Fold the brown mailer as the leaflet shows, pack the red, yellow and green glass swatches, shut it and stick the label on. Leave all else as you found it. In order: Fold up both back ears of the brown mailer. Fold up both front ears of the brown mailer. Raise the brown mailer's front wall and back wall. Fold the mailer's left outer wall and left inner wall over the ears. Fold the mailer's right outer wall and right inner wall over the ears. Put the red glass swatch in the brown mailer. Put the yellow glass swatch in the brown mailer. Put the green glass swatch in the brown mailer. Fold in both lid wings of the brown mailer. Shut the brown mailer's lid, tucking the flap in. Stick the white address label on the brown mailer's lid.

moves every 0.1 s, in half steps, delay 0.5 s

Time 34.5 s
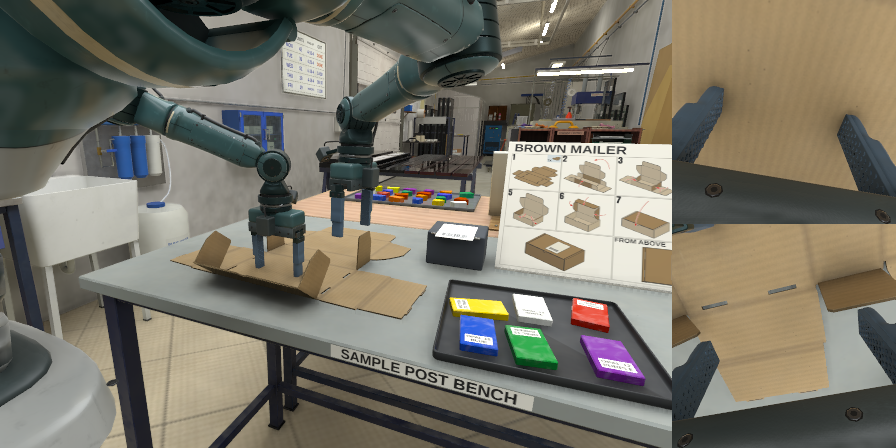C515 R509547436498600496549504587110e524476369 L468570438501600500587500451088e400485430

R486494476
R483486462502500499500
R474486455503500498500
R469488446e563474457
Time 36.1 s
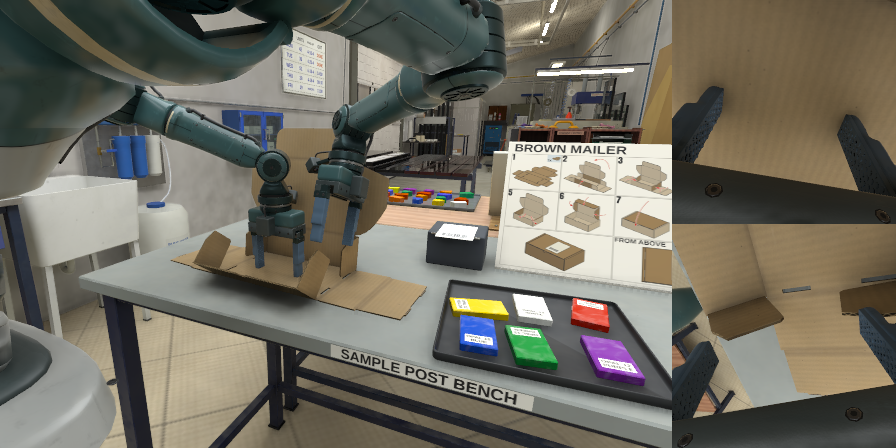C515 R497550414484595473546531583109e533479362 L468570438501600501587500451089e400485430

R508520509490500503490
R508522509494500501484
R509524511497500499472
R511528515504502495500
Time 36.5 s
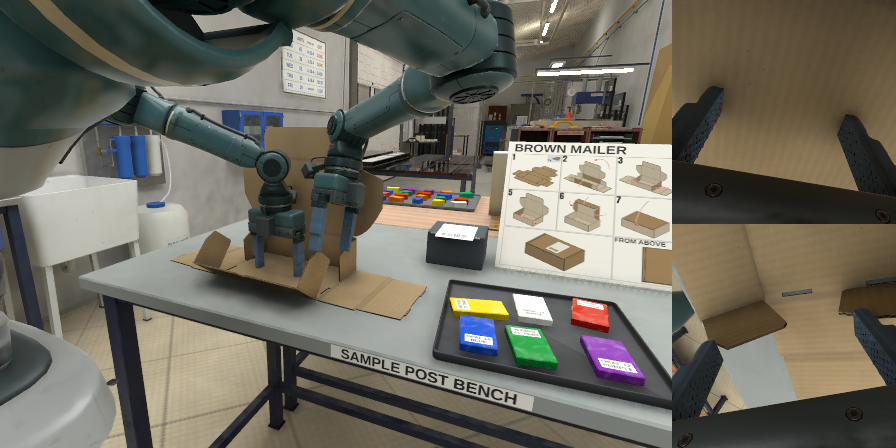C515 R497552415486596476547527584092e532479362 L468570438501600501587500451089e400485430

R510530513512502493472
R509532508521500488500e519492485
R507532505527500482479
R505530502529500481500
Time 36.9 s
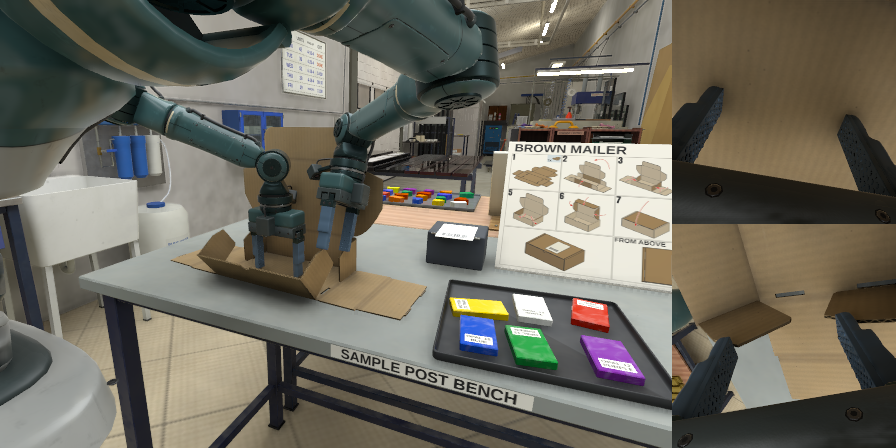C515 R498552417484595473546532583070e529481364 L468570438501600501587500451089e400485430

R504528502526500485489
R502530499516500491500
R500526496507500496500
hold
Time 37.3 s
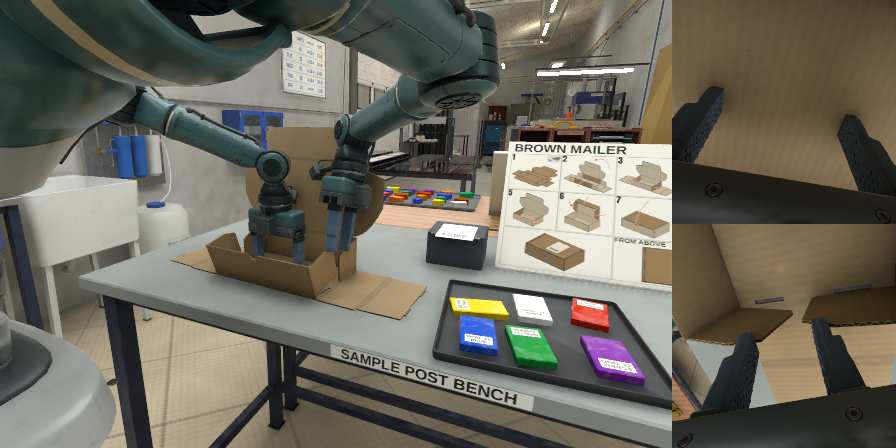C515 R500554421490598484548518586033e532479362 L468570438501600501587500451089e400485430

hold
R501524493496500500500 L497500502498500501496
L494480506498500501483
L493442511
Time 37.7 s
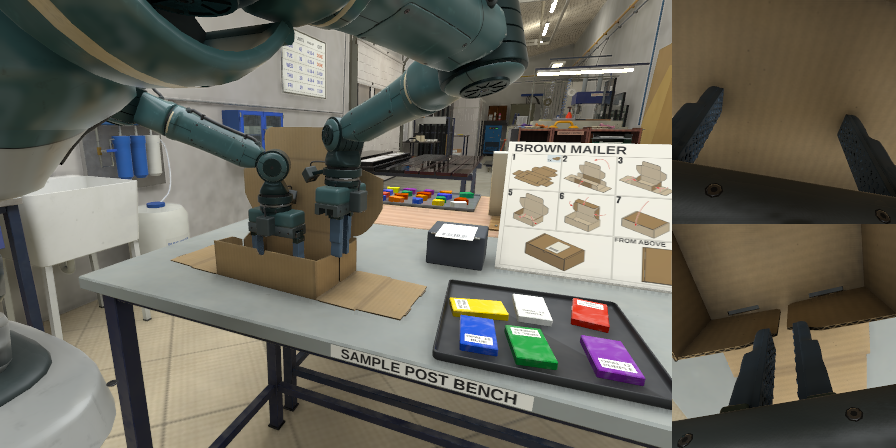C515 R501556422499600501549500587015e535477359 L468570438501600501587500451089e400485430

L492412514500500500478e478444515
L486410520e473440513
L474424524500500500482
L449452536
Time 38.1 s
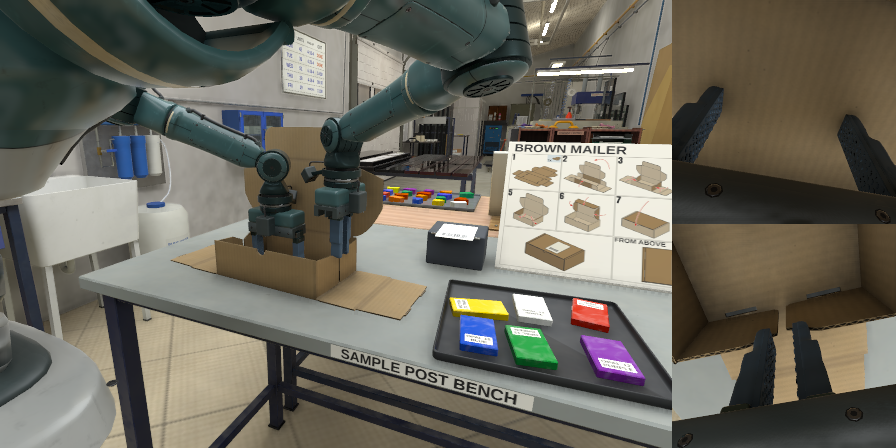C515 R501556422500600501549499587015e535477359 L468570438500600500587500451084e399484431

L426482549499500503483
L416498555
L414502556501500502484e433492504
L413508554501500502500e436492500
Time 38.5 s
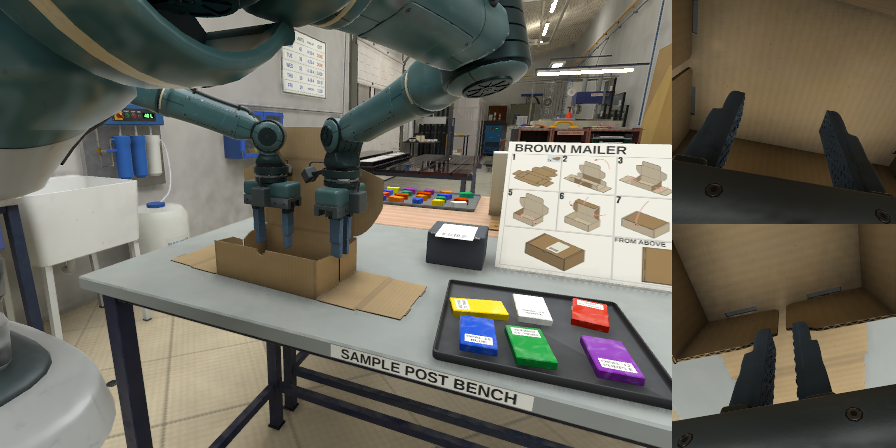C515 R501556422500600501549499587015e535477359 L465552441501600500587500451054e392473434

L415516553501500502489
L416530550
L419540548499500503496
L423550546
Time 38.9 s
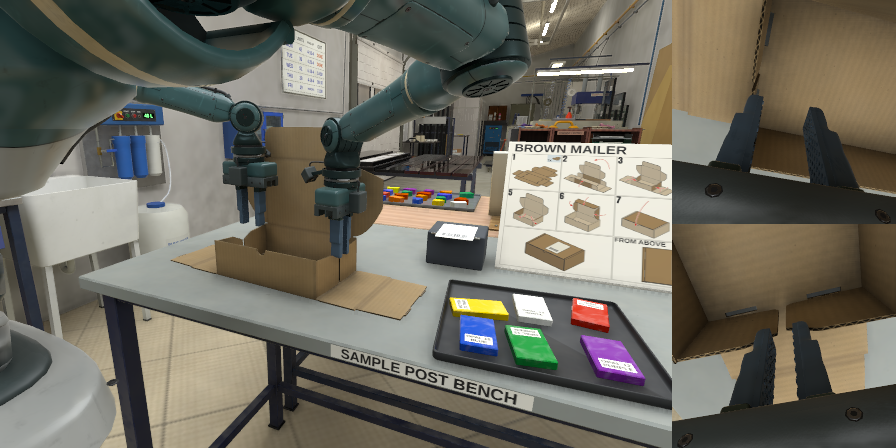C515 R501556422500600501549499587015e535477359 L449547451500600500587500451028e377471435

L425554547500500500493
L426556544e470518492
L435552539
L462546526
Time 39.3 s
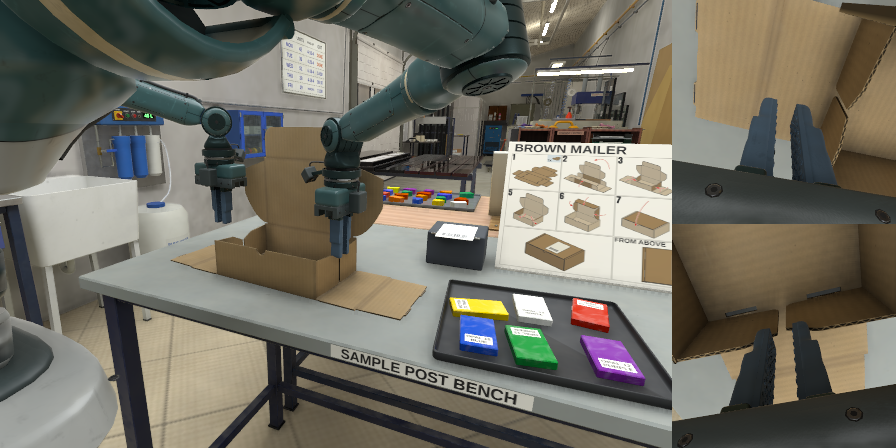C515 R501556422500600501549499587015e535477359 L430552462499600501587501451008e364473434

L487542510
L506530499
L513520495
L516510496
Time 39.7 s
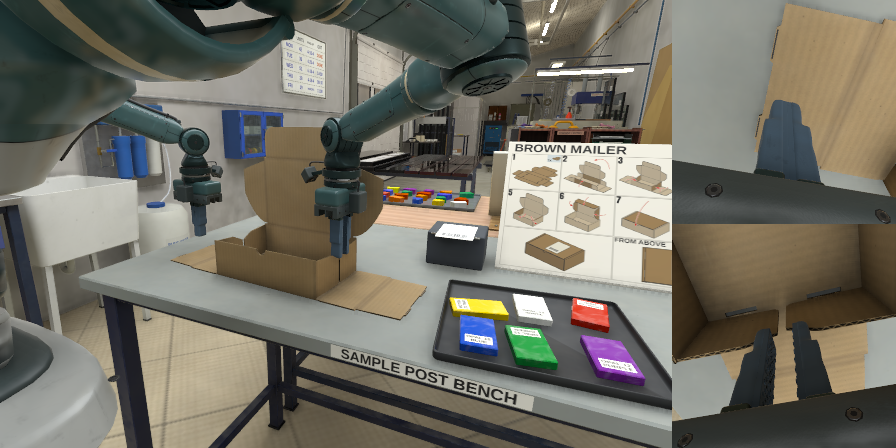C515 R501556422500600501549499587015e535477359 L414563472499600501587501451000e358478432

L513504495
hold
R499524494
hold
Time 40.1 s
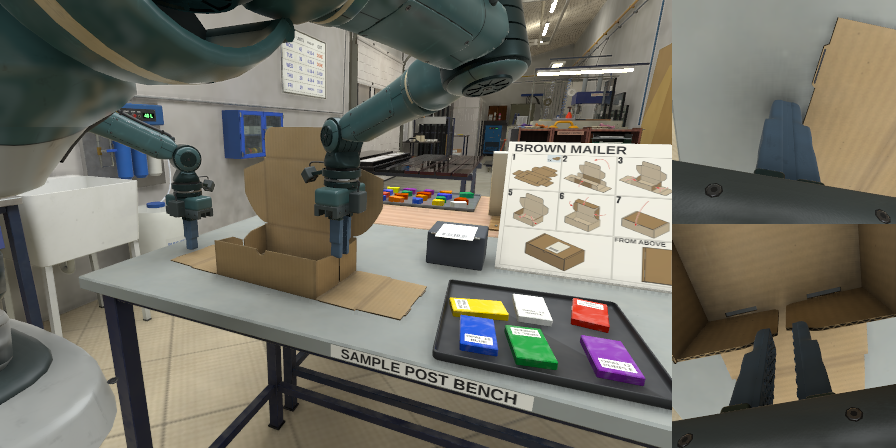C515 R501556422500600501549499587015e535477359 L411571474499600501587501451000e360481432

hold
L507498496
L509490495
L510480497497500495500
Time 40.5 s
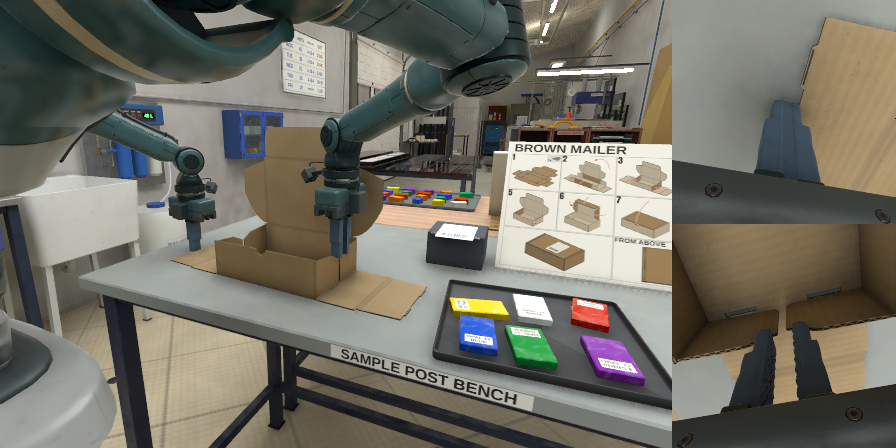C515 R501556422500600501549499587015e535477359 L412571473498600501587502451000e360481432

L511476496495500491500
L515472494491500484500
L517470493487500477500
L522472490484502472500
L525474488482502469500
L527478487480500470500
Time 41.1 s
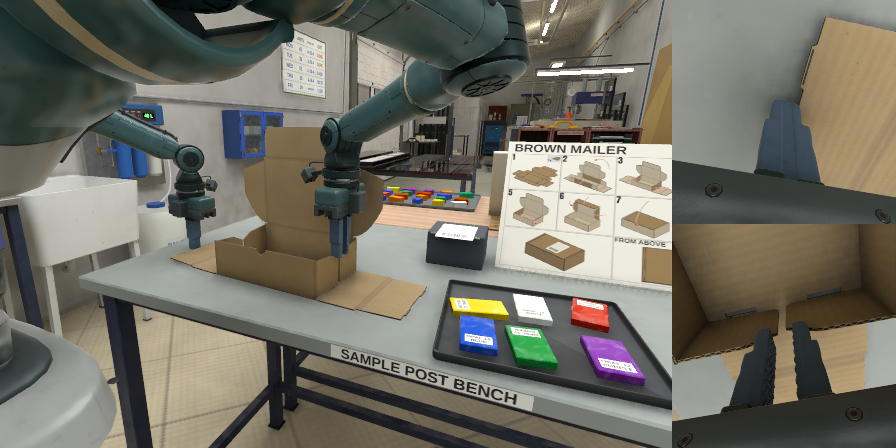C515 R501556422500600501549499587015e535477359 L412568473500600501587500451000e358480432

L527484487483500470500
L529490486484500472500
L529496486484500472500e496514498
L538500481486502476500
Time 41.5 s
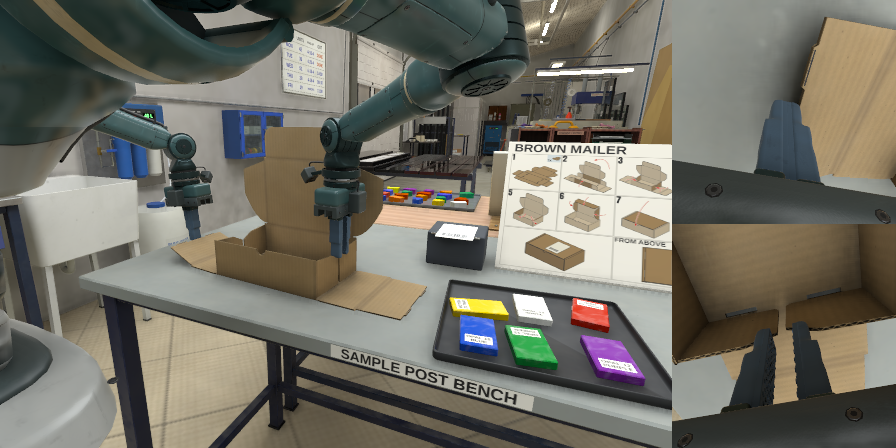C515 R501556422500600501549499587015e535477359 L414562472516598492586482452000e353480430

L541498479488500479500
L541498479490500483500
L534502483492500486500
L522524490495500491500
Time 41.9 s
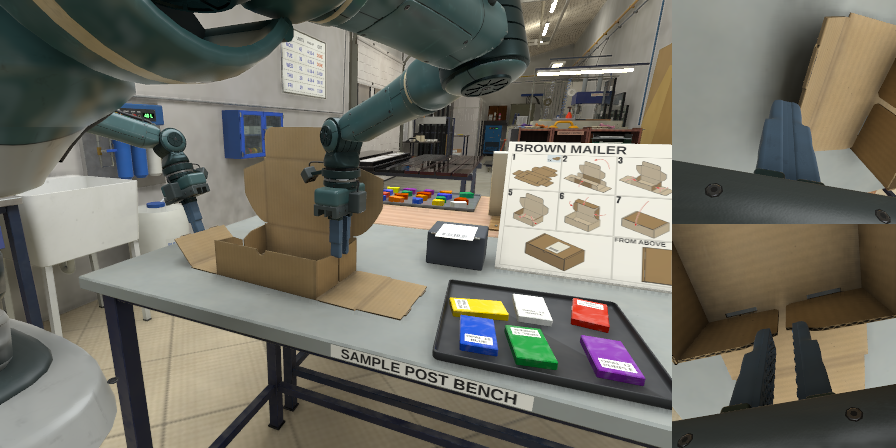C515 R501556422500600501549499587015e535477359 L418558469535591480580460455000e350483429

L510546497
L503552501
L502546499500500500510
L507510496503498498509
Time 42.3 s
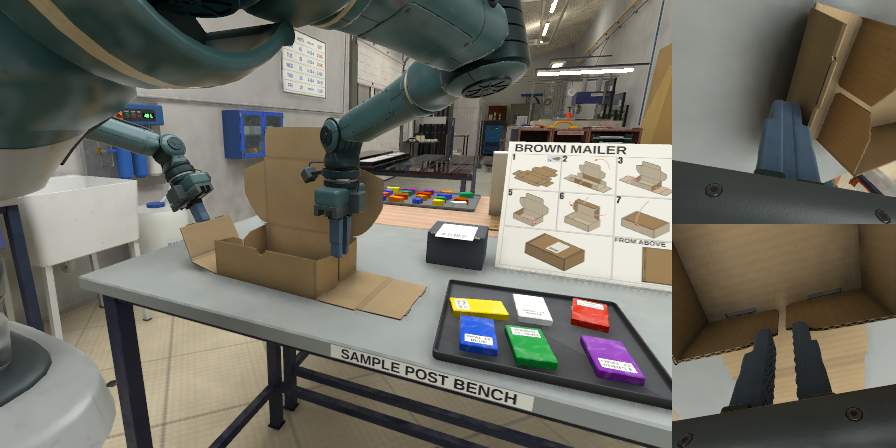C515 R501556422500600501549499587015e535477359 L426557465548584473573445459000e351486429

L516472491507494496521e476480498
L527452487512490493500e462466494
L534450483516488491534
L543456478515488489500
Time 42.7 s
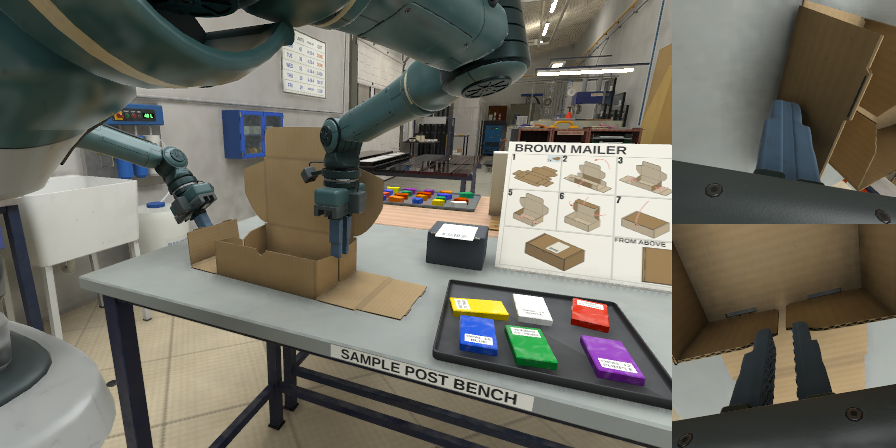C515 R501556422500600501549499587015e535477359 L427565465550582472571443460000e354491428

L550464474515488489539
L551478473516488491500
L550488474517488493529
L549494477519488496500
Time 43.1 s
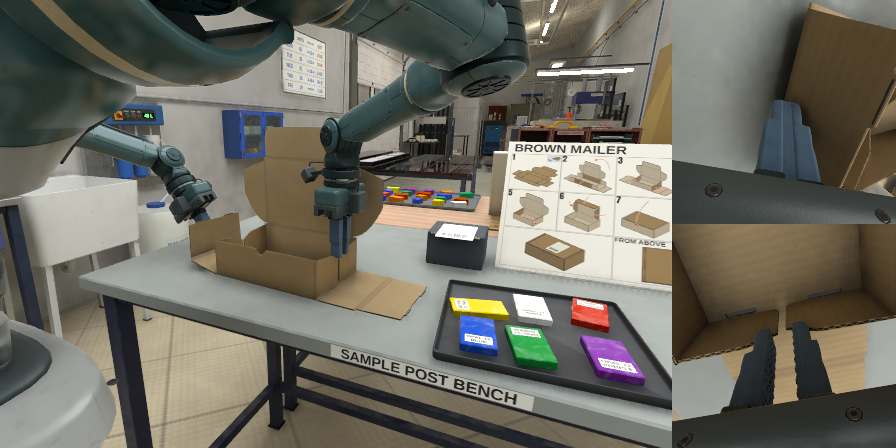C515 R501556422500600501549499587015e535477359 L430560463555582482572443460001e347486427

L549496477522488502517e522474515
L548496475524492509500
L547498473524494518504
L538508483525494525500
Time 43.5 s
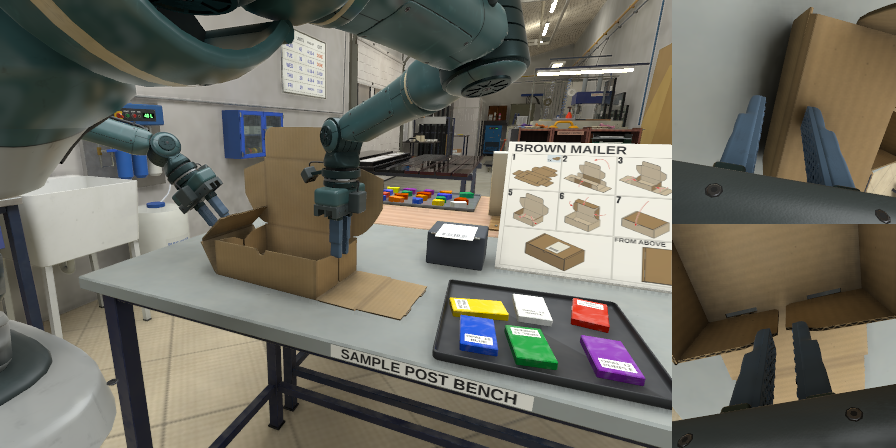C515 R501556422500600501549499587015e535477359 L440552458562579497571443460038e344483427

L530518492529496527500
L517526497529496527500
L509530500526496526497
L504536500524498526500
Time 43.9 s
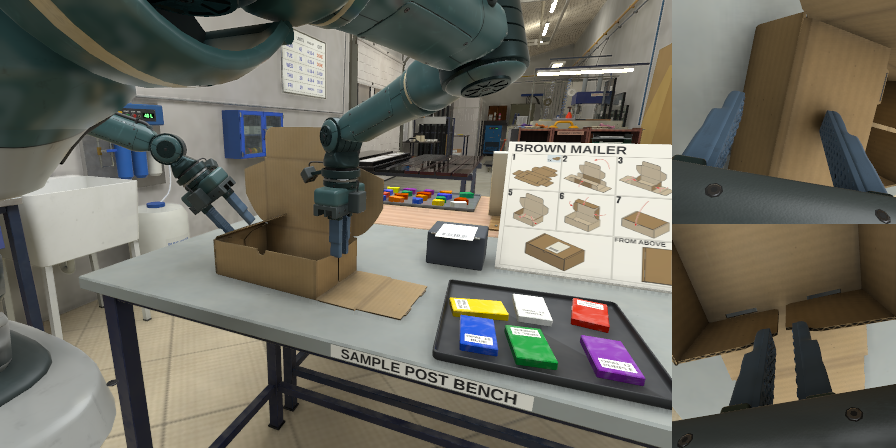C515 R501556422500600501549499587015e535477360 L449551452558580515576452456062e351479430

L499536503524500526491e554512506
L494536506522502527500e549508505
L490534506521502525489e542512501
L484528509516500521500
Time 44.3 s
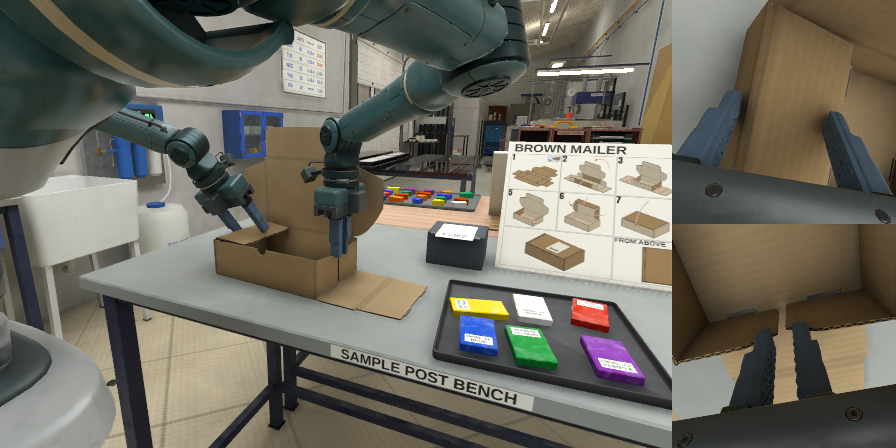C515 R501556422500600502549499587015e535477360 L453554450541584535585478452063e362481433

L486524508509500516490
L481520515505500513490
L483520519503500510490
L483516519504498511488
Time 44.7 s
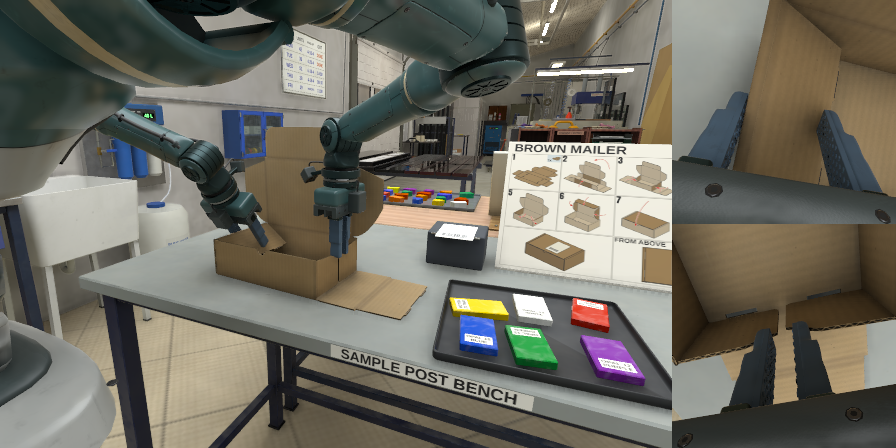C515 R501556422500600502549499587015e535477360 L452560451524582551587505451050e373483434

L481518520505498513500
L480524521507496517500
L479528519
L477534520505494518500
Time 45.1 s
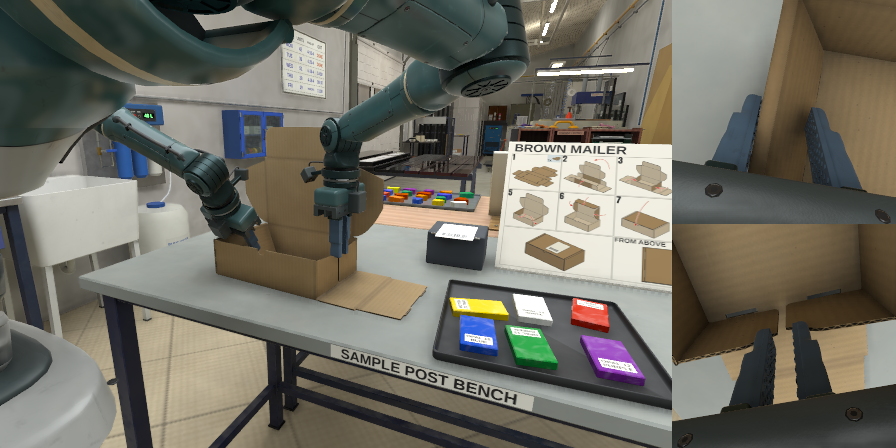C515 R501556422500600502549499587015e535477360 L449563453517580557586517451033e374484434

L479538519504494516492
hold
L480538518
hold
